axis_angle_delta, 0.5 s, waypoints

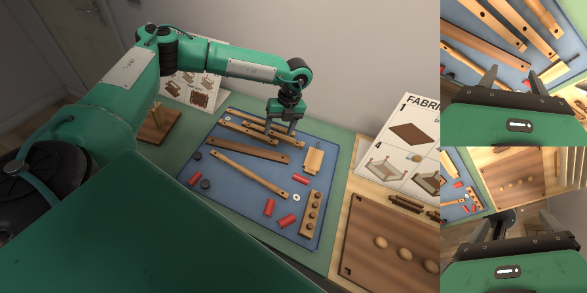R 462 -320 388, 0 0 -100, 0 -100 0, 110. L 609 158 117, -14 -5 -99, 59 -80 -4, 70. Base. Head 37 53. Camera 115 44 646, 48 36 -80, 60 -80 0

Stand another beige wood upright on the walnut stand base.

right position: 0.0 -0.1 -0.1
left position: 5.4 -14.7 -3.3; rotation: -0.28 0.55 -0.78 33.5
base: 0.0 0.0 0.0
head: -0.1 0.0
